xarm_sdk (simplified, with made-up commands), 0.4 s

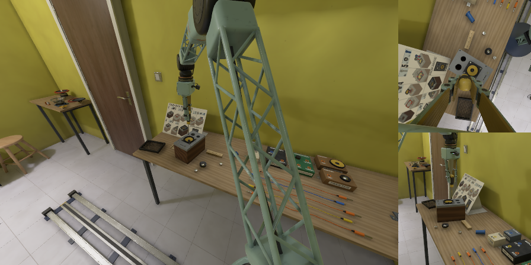R 877 -95 315, 0 0 -100, -79 61 0, 30. Base. Head -24 32. Camera 62 174 722, 77 -34 -54, -40 -92 0
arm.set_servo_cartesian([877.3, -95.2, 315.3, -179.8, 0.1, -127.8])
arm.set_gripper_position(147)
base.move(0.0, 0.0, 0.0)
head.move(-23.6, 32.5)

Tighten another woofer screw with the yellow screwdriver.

arm.set_servo_cartesian([879.5, -96.8, 315.6, -179.8, 0.1, -90.7])
arm.set_gripper_position(107)
base.move(-0.1, 0.0, 0.0)
